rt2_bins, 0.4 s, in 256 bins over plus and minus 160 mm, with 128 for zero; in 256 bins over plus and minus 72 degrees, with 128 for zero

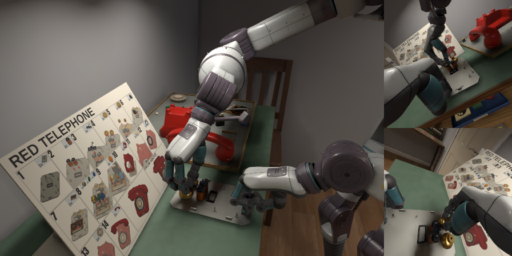R 739 -28 51, 3 2 -100, 92 38 4, 5, tips 19 41 153, 33 67 154, 9 67 154. L 619 83 24, 21 -17 -96, -77 58 -27, 0, tips 30 -54 100, 26 -60 154, 8 -54 93. Base. Camera 924 523 503, -31 -84 -44, -94 34 1

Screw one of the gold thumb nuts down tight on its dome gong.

0 129 128 128 128 127 51 255 128 128 128 128 128 128 128 128 128 128 128 128 128 128 128 255 128 128 128 128 127 128 128 128 128 128 128 128
